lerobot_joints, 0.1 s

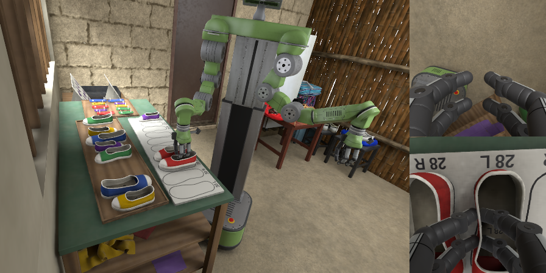R joints -5 -20 60 66 122 146 77, 439 -163 835, -10 -1 -100, 64 77 -7, 0, tips 19 -6 146, 18 7 145, -18 7 145, -18 -5 146. L joints 72 -23 80 59 113 156 -123, 200 564 930, 0 0 -100, 96 27 0, 12, tips 18 15 147, 18 -14 147, -18 -14 147, -18 14 147. Torso joints 711. Base. Camera 1307 214 1420, -85 -27 -44, -36 92 13
{"right_j1.pos": -5.3, "right_j2.pos": -19.5, "right_j3.pos": 60.0, "right_j4.pos": 65.8, "right_j5.pos": 121.5, "right_j6.pos": 146.0, "right_j7.pos": 76.7, "right_grip.pos": 0, "right_thumb_x.pos": 18.8, "right_thumb_y.pos": -5.8, "right_thumb_z.pos": 145.6, "right_index_x.pos": 18.4, "right_index_y.pos": 6.9, "right_index_z.pos": 145.4, "right_middle_x.pos": -18.4, "right_middle_y.pos": 7.0, "right_middle_z.pos": 145.4, "right_ring_x.pos": -18.4, "right_ring_y.pos": -5.3, "right_ring_z.pos": 146.0, "left_j1.pos": 71.9, "left_j2.pos": -23.5, "left_j3.pos": 80.1, "left_j4.pos": 59.3, "left_j5.pos": 113.1, "left_j6.pos": 155.8, "left_j7.pos": -123.3, "left_grip.pos": 10, "left_thumb_x.pos": 18.4, "left_thumb_y.pos": 14.6, "left_thumb_z.pos": 146.8, "left_index_x.pos": 18.4, "left_index_y.pos": -13.8, "left_index_z.pos": 146.6, "left_middle_x.pos": -18.4, "left_middle_y.pos": -14.2, "left_middle_z.pos": 146.7, "left_ring_x.pos": -18.4, "left_ring_y.pos": 14.2, "left_ring_z.pos": 146.7, "t1.pos": 711.2, "forward.pos": 0.0, "left.pos": 0.0, "turn_left.pos": 0.0}

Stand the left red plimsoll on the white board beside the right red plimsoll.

{"right_j1.pos": -5.4, "right_j2.pos": -19.1, "right_j3.pos": 58.1, "right_j4.pos": 66.8, "right_j5.pos": 122.8, "right_j6.pos": 144.4, "right_j7.pos": 78.1, "right_grip.pos": 0, "right_thumb_x.pos": 18.8, "right_thumb_y.pos": 1.2, "right_thumb_z.pos": 142.6, "right_index_x.pos": 18.4, "right_index_y.pos": -3.1, "right_index_z.pos": 141.4, "right_middle_x.pos": -18.4, "right_middle_y.pos": -4.0, "right_middle_z.pos": 140.4, "right_ring_x.pos": -18.4, "right_ring_y.pos": 5.7, "right_ring_z.pos": 141.0, "left_j1.pos": 71.9, "left_j2.pos": -23.4, "left_j3.pos": 80.1, "left_j4.pos": 59.3, "left_j5.pos": 113.1, "left_j6.pos": 155.7, "left_j7.pos": -123.2, "left_grip.pos": 10, "left_thumb_x.pos": 18.4, "left_thumb_y.pos": 14.6, "left_thumb_z.pos": 146.8, "left_index_x.pos": 18.4, "left_index_y.pos": -14.1, "left_index_z.pos": 146.8, "left_middle_x.pos": -18.4, "left_middle_y.pos": -14.5, "left_middle_z.pos": 146.8, "left_ring_x.pos": -18.4, "left_ring_y.pos": 14.6, "left_ring_z.pos": 146.8, "t1.pos": 711.3, "forward.pos": 0.1, "left.pos": 0.1, "turn_left.pos": 0.0}
